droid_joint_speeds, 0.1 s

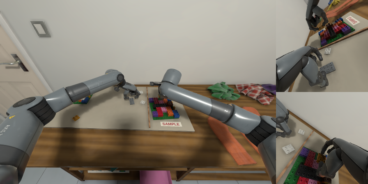R joints 59 52 -56 107 43 -82 69, 642 -125 89, 0 0 -100, 100 -9 0, 14, tips 17 25 108, 26 66 110, 6 44 65, -13 41 58. L joints 68 49 -62 84 96 -57 -25, 661 76 43, 0 0 -100, -39 92 0, 22, tips 17 -20 107, 26 -73 109, 6 -44 75, -13 -40 67. Torso joints 537. Base. Head 3 38. Camera 137 4 505, 79 4 -61, 5 -100 0

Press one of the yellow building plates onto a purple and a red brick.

[0.10, -0.38, -0.18, -0.41, -0.14, 0.19, -0.10, 1.00, 0.000, 0.000, 0.000, 0.000, 0.000, 0.000, 0.000, 0.000, 0.000, 0.000, 0.000, 0.000, 0.00, 0.00, 0.00, 0.01, -0.01, 0.00, 0.01, 0.78, 0.000, 0.000, 0.000, 0.000, 0.000, 0.000, 0.000, 0.000, 0.000, 0.000, 0.000, 0.000, 0.000, 0.000, 0.000, 0.00, 0.00, 0.00]
